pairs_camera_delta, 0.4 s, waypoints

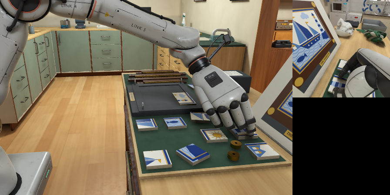R 272 78 661, 49 78 38, 14 36 -92, 18, tips 21 38 177, 22 93 178, 9 62 98, -14 57 87, -30 57 78. Base. Camera 346, 1 -93 -36

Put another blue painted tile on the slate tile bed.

position x=+0 y=-37 z=-14 rotation rx=-0.2 ry=+0.7 rz=+0.0 grip=-15 thumb thumb_x=+1 thumb_y=+18 thumb_z=-5 index index_x=+2 index_y=-17 index_z=-5 middle middle_x=+0 middle_y=+0 middle_z=-6 ring ring_x=+0 ring_y=+2 ring_z=-6 little little_x=-1 little_y=+2 little_z=-5 | base forward=+0 left=-1 turn_left=+0.0
